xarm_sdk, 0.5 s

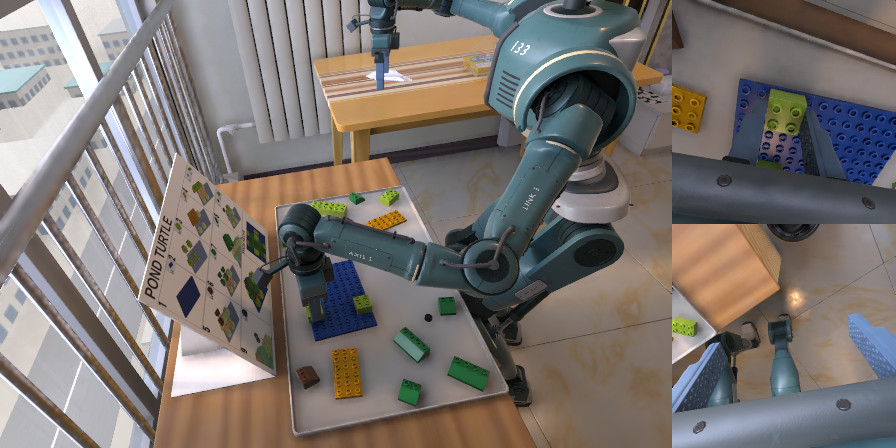R 420 -220 255, 0 0 -100, 0 -100 0, 110. L 484 446 51, 1 0 -100, 42 -91 0, 30. Base. Camera 286 943 700, 20 -74 -64, -98 -19 -8
right.set_servo_cartesian([419.9, -219.6, 254.8, -180.0, 0.0, 0.0])
right.set_gripper_position(850)
left.set_servo_cartesian([484.3, 446.4, 50.8, 179.9, -0.6, 25.0])
left.set_gripper_position(235)
base.move(0.0, 0.0, 0.0)

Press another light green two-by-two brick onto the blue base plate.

right.set_servo_cartesian([419.9, -219.6, 255.0, -180.0, 0.0, 0.0])
left.set_servo_cartesian([482.0, 445.0, 48.0, 179.9, -0.6, 24.9])
left.set_gripper_position(0)
